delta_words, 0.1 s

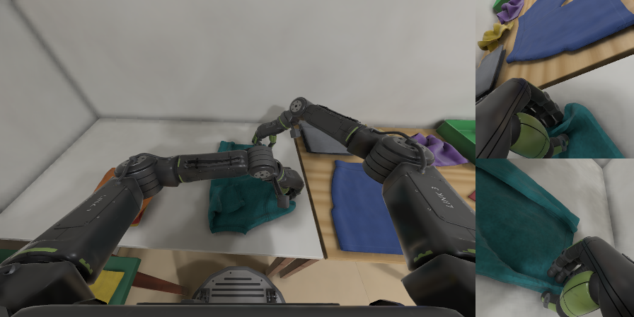R 109 501 501, -1 100 1, -98 -1 18, 20, tips 15 30 124, 21 65 125, 4 64 125, -12 61 122, -28 63 109. L 161 501 272, 1 100 0, -96 1 -26, 18, tips 15 -27 124, 21 -61 126, 4 -60 126, -12 -61 122, -28 -64 109. Base. Camera 1297, 0 75 66, 100 0 0

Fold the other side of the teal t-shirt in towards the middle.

R down 5 tipright 1 close 8t500504500i500495500m500496500r500495500l500495500 L left 3 down 2 tipaway 0 close 9t500495500i500506500m500505500r500505500l500505500
